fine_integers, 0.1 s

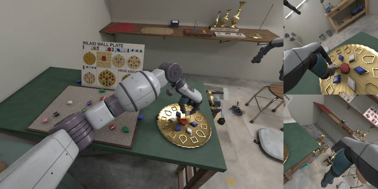R 643 -613 1140, 0 0 -100, 100 0 0, 119, tips 21 -13 152, 30 130 154, 6 130 155. L 629 -300 907, -1 -4 -100, 25 97 -4, 6, tips 22 -40 153, 24 -76 154, 9 -56 78. Base. Camera 206 -10 1433, 74 -8 -67, -11 -99 0
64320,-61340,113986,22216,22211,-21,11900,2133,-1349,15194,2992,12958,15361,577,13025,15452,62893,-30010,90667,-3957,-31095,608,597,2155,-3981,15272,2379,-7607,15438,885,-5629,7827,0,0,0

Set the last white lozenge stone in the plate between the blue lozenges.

64323,-61278,114019,22214,22209,-6,11900,2126,-1344,15195,2996,12954,15362,572,13022,15453,62586,-30994,90067,-4219,-31073,711,0,2243,-5067,14961,2543,-6539,15111,885,-5631,7816,3,5,0
